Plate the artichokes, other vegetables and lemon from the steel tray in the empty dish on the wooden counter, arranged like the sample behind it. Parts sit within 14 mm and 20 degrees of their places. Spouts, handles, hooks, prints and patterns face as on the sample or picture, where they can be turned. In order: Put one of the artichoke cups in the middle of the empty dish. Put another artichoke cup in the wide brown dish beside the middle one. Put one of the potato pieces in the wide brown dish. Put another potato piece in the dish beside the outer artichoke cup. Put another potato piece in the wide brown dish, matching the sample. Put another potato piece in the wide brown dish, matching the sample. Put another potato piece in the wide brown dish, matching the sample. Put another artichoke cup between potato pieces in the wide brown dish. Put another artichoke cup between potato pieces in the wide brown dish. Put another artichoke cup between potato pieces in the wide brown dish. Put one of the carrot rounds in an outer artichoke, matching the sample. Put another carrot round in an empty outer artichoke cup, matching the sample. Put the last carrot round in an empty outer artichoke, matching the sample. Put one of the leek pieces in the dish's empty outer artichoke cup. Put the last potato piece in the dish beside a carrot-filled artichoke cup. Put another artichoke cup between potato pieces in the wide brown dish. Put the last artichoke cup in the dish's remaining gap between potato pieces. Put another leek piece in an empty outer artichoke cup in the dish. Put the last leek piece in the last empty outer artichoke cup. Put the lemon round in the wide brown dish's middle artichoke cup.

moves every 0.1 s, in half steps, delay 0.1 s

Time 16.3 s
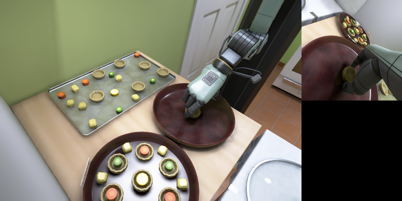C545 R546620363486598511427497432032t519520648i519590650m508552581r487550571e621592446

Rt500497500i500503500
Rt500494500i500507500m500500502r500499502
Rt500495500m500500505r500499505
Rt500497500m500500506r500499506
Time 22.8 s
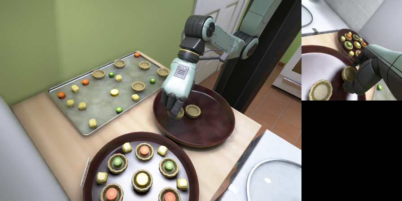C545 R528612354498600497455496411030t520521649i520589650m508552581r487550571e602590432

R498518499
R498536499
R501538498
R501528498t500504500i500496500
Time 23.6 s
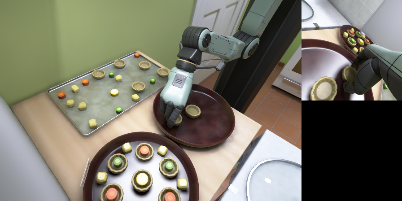C545 R528620354499600497455496411031t520521649i519590650m508552581r487550571e604590433

Rt500499500i500501500
Rt500497500i500503500
Rt500494500i500506500m500500503r500499503
Rt500495500m500500505r500499505
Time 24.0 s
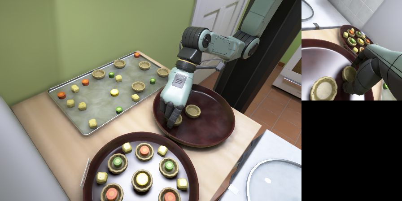C545 R528620354498600497455496411034t519519649i519592650m508552581r487550571e604590433

Ri500504500m500500506r500499506
R500496500m500500505r500500505
R500480500m500500504
R494460501r500500502
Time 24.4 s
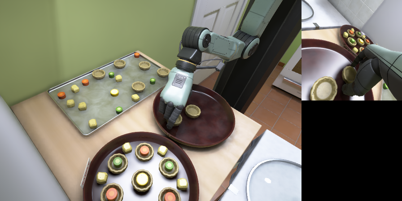C545 R528620354499600497455496411041t519514649i519597650m508552587r487549577e604590433

R471450498500506500500
R445448493500512500500t500502500i500498500
R417460489501516498500t500506500i500495500
R399476487501518498500t500509500i500491500
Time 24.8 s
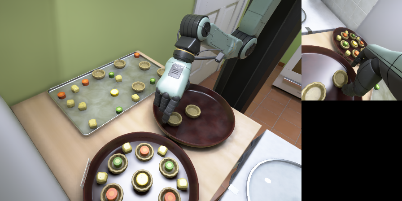C545 R522610353498600497451496413041t519514649i519597650m508552589r487549579e598588429

R391488487500518500500t500510500i500495500
R390494488499518502500t500504500i500495500
R390498488499518502500t500503500i500496500
R390500488500518503500i500497500
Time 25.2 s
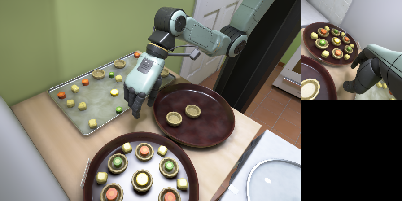C545 R498607350499600497439497420028t519524649i519590650m508552589r487549579e581581421

R390502488500518503500t500504499i500495499m500500497r500500497
R394504486500518503500t500500499i500499500m499500500r500500501
R403508488500518503500t500501500r500500501
R416512491498518503500
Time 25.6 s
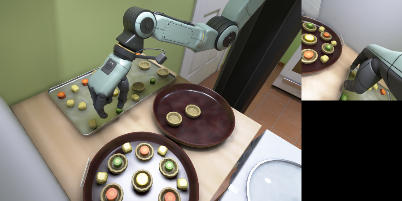C545 R474607347499600498429498429023t520526648i520585649m508552588r487549578e565570414

R442516493498514503500
R466518494500510503500
R484512498500506503500t500499500
hold
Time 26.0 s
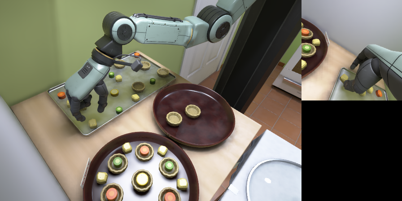C545 R460610346499600498422498437024t520526649i520586650m508552589r487549580e557562410

hold
hold
R501524498
R501546498
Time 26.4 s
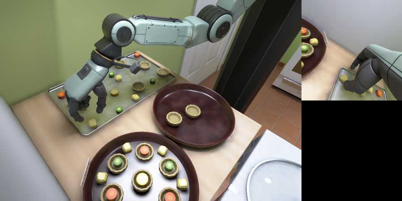C545 R459610346498600498422497438025t519525649i520586650m508552589r487549580e557562410

R500546500
R500534500t500502500i500499500
R500522500499502502500t500505500i500495500
R502512501
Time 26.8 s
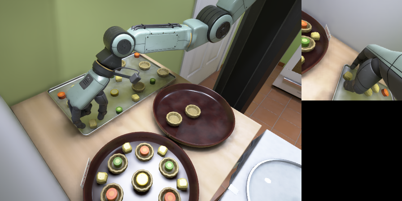C545 R459620346498600498422497438025t519525649i520586650m508552589r487549580e557562411

Rt500505500i500495500
R500502500t500504500i501495500
Rt500504500i501495500
Rt500504500i501495500
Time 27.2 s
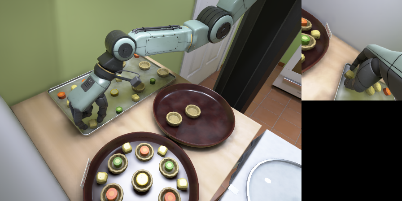C545 R460621346497600497421496439016t520531649i520581650m508552589r487549580e558563411

Rt500504500i500495500
Rt500504500i500495500
R500496500t500502499i500497499
R500478500t500504498i500495498m500500497r500500497
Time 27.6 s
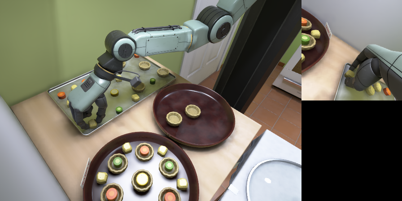C545 R459621346497600497421496439011t520534649i521577651m507552589r487549580e558563411

R504460501i500496498m501500496r500500496
R519448508500508500500t501507499i501495499
R539444515501516498500m500500496r500500497
R558454523501518498500m500500496r500500497
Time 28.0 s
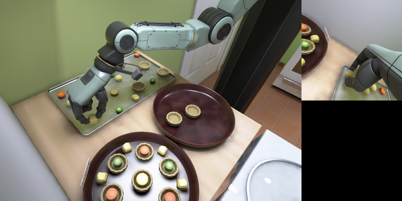C545 R461614346497600497420496441010t519535648i521576650m508552586r487549576e560565411

R572470528500520500500i500494499m500500496r500500497
R583484534501520498500
R591490536501522498500m500501498r499501498
R595496538501524498500
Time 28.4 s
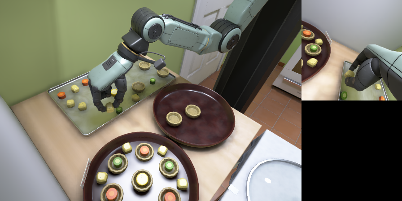C545 R476606352496600497412496453009t520535649i521576650m508552581r487549573e573575415

R597500538501524498500
R599502539502524497500
R599502539502524497500
R597502538501524498500
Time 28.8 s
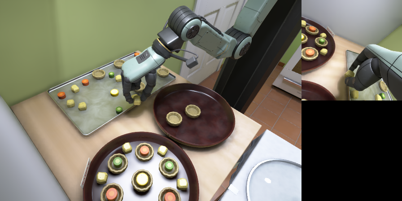C545 R498605361496600498405495470010t520535649i521576650m508553580r486550572e590585422

R597502538501524498500
R598502540502524497500
R598502540502524497500
R597504538501524498500
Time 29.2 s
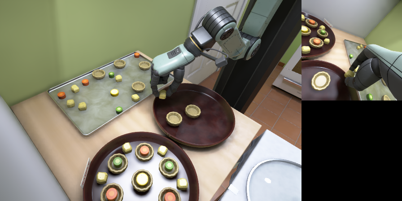C545 R519605369496600498401495488010t520535649i521576650m508553580r486550572e606590431

R597504538501524498500
R597504538502524497500
R597506538502524497500
R591514536502524497500
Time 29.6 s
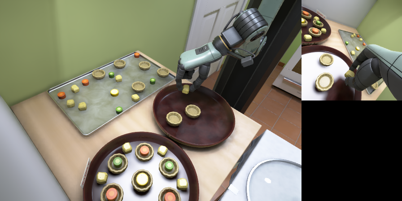C545 R541605378495600499400495507010t520535649i521576650m508553580r486550572e618592441

R578520533501524498500
R559524525501522498500
R537528514502518497500
R518524506502510497500
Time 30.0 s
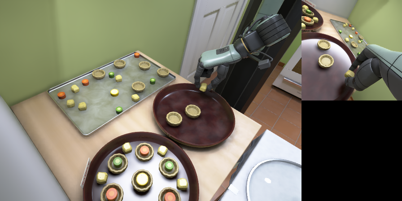C545 R558609385495600500403495524010t520535649i521576650m508553580r486550572e624592451

R504512501501504498500
R500502500
R500500500
hold
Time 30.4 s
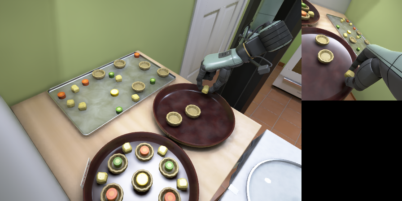C545 R560612386496600501404496529010t520535649i521576650m508553580r486550572e624592452

R500510500
R501528498500500497500
R501538498
R500532500
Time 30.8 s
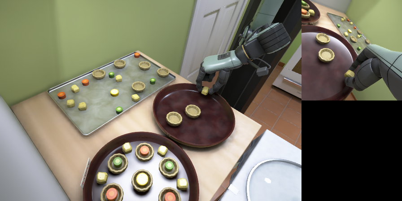C545 R561615385497600501404497529010t520535649i521576650m508553580r486550572e624592453

R500522500t500503499i501497499
R500512500499500502500t500499500i500499500
R500506500i500501500
hold
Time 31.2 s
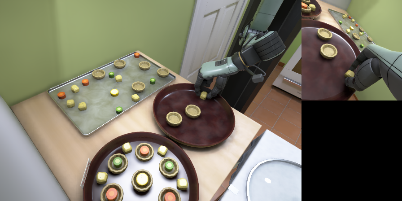C545 R561620385497600501404497529011t519535649i521576650m508553580r486550572e625592455

Rt500499500i499501500
Ri499502500
Rt500495500i499506500m500500501
Rt500494500i499507500m500500503r500499504
Rt500496500r500499506
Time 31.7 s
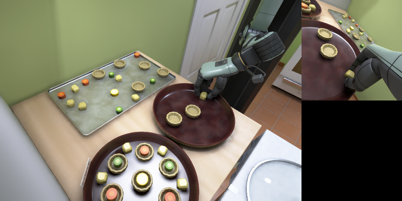C545 R561621385497600501404497529015t519532649i520579651m508553580r486550572e625592455

Rm500500503r501499506
Rm500500503r501500504
R500488500i500500499
R500470500m499500503
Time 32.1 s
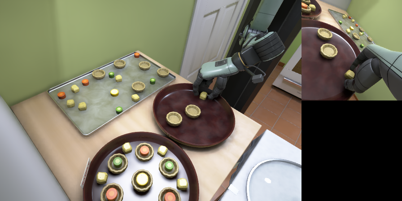C545 R561621385497600501404497529021t519528649i520585651m508553584r487548578e625592455

R484454498500504500500i500499500r500500501
R458446495500510500500m500500503
R431454492501514498500t500499500i500501500
R407468489501516498500m500500502
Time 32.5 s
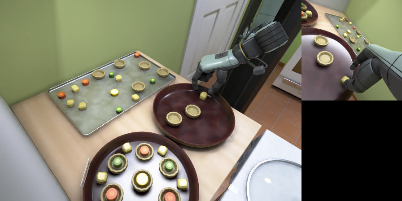C545 R556612385497600500406497533021t519528649i520584650m508553587r487549579e622592449

R397484489502516501500m500500502
R392492489500518503500
R392498489500518503500
R390500488502518501500
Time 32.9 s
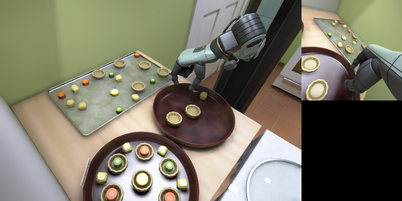C545 R534607383498600501410498544022t519527649i520585650m508553590r487549580e611591433

R390502488502518501500i500499500
R390502488500518503500
R397506489500516503500
R410510489499516502500
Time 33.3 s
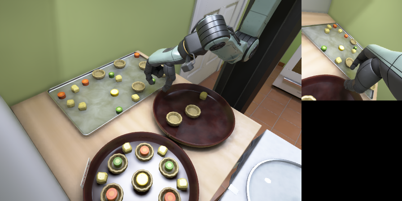C545 R510607380498600502418497557022t519527649i520585650m508553590r487549580e595586420

R429514490499516502500
R454518494500514503500
R475518496500508503500
hold
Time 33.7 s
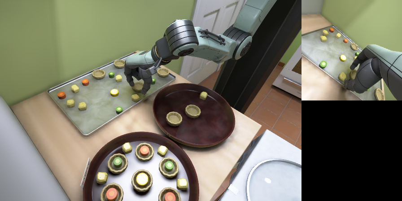C545 R494610379499600502425497566022t519527649i520585650m508553590r487549580e583580413

hold
hold
R502520501
R502538501499500502500
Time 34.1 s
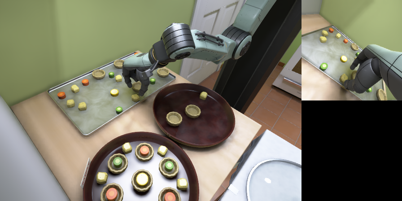C545 R493611378498600502426497567022t519527649i520585650m508553590r487549580e583579413

R502540501
R499530502
R494516505
R487506513
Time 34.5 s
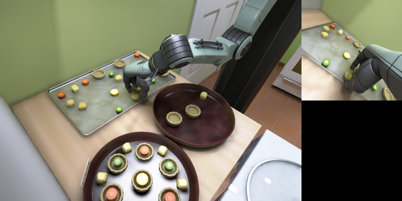C545 R493619379497600502426497567022t519527649i520585650m508553590r487549580e584581415

R481502518
R477500520
R485500513
R496500502
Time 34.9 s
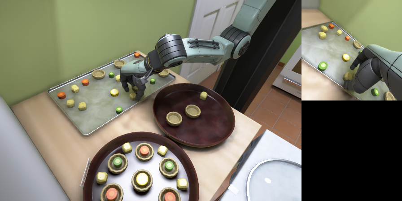C545 R489620382497600502426497567023t519527649i520585650m508553590r487549580e583580416

hold
hold
hold
hold
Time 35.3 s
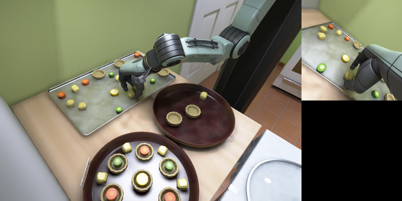C545 R489620383497600502426497567023t519527649i520585650m508553590r487549580e583580416

R505498496
R509498492
R505502494
R501506498t501502500i500499500
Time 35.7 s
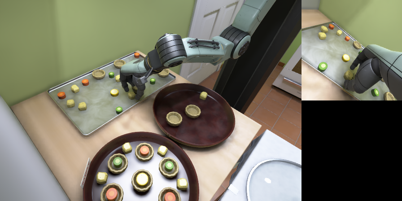C545 R490619381497600502426497567023t519527649i520585650m508553590r487549580e583580416

R500508500t500505500i500496500
R500508500t500505500
Rt500505500i500495500
R500502500t500504500i500495500
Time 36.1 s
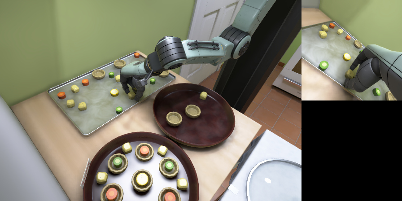C545 R490621381497600502426497567016t519531649i520581650m508553590r487549580e583581416

Rt500504500i500495500
Rt500504500i501495500
Rt500500499i500499500
Rt501504499i501496499m500500498r500500499
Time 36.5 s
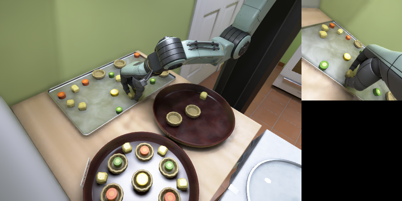C545 R490621381497600502426497567011t519535649i521577650m508553590r487549580e583581416

R500496500i501495499m500499496r500500496
R500480500t501506499
R502460497m500500496r500500496
R514446485500494500500i500495499m500500496r500500497
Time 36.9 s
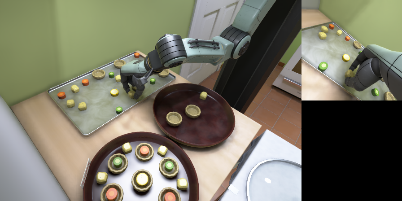C545 R490618381497600502426497567010t520535649i521576650m508552586r487549576e583580415

R529442472501488498500t500505499m500500496r500500497
R548454454501486498500m500500496r499501497
R562468439500484500500
R570482433500482500500
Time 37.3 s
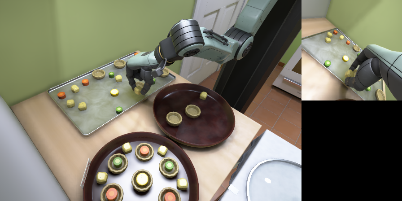C545 R498607373497600502420497560010t519535649i521576650m508553581r486549572e585580413

R568492432501482498500
R568498432501484498500
R571502431498484499500
R571504431498484499500
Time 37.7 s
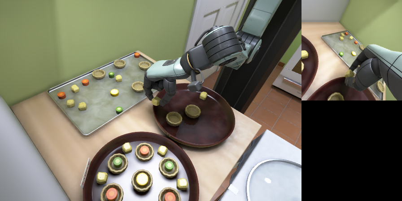C545 R513605358496600502413496549010t519535649i521576650m508553580r486550572e592581409

R567508433498484499500
R559514440498482499500
R551520451500482497500
R533524467500486500500
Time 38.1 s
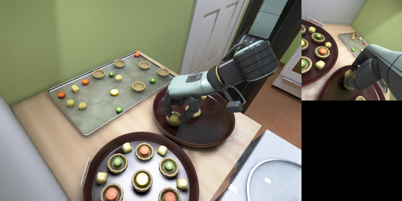C545 R528608344496600501407496537010t519535649i521576650m508553580r486550572e598582406

R518526483500490500500
R506516495498494499500
R501504498
hold
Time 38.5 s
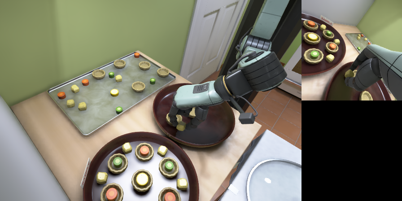C545 R531612341496600501405496531010t519535649i521576650m508553580r486550572e601583407

hold
R500518500500506500500
R500538500500512500500
R500538500500510500500
